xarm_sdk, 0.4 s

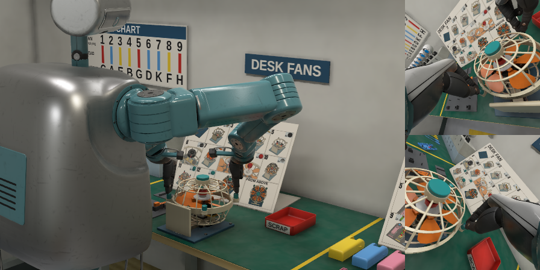R 559 -62 919, 6 5 -100, 76 64 8, 0, tips 15 41 125, 18 50 125, 6 44 67. L 417 78 919, 7 3 -100, -88 -47 -8, 0, tips 14 -41 125, 17 -51 125, 6 -43 71. Base. Camera -754 -1112 1478, 72 65 -23, 67 -74 1
right.set_servo_cartesian([558.5, -61.9, 919.0, 175.6, 0.1, 129.9])
right.set_gripper_position(0)
right.move_thumb(14.8, 40.7, 124.6)
right.move_index(18.1, 50.2, 125.4)
right.move_middle(6.4, 44.0, 67.0)
left.set_servo_cartesian([417.1, 78.3, 918.7, -175.6, -0.1, -61.9])
left.set_gripper_position(0)
left.move_thumb(14.3, -41.1, 125.1)
left.move_index(16.6, -51.2, 125.5)
left.move_middle(6.0, -43.4, 70.9)
base.move(0.0, 0.0, 0.0)

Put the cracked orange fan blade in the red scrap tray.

right.set_servo_cartesian([530.9, -99.1, 944.5, 176.4, 0.0, 121.4])
right.move_thumb(16.1, 49.3, 122.3)
right.move_index(18.2, 43.7, 123.3)
right.move_middle(6.4, 44.0, 70.7)
left.set_servo_cartesian([433.2, 110.0, 921.0, -176.9, 0.1, -44.8])
left.move_thumb(15.3, -40.5, 124.2)
left.move_index(16.3, -53.1, 125.3)
left.move_middle(6.0, -43.4, 72.5)
base.move(-0.2, 0.0, 0.0)
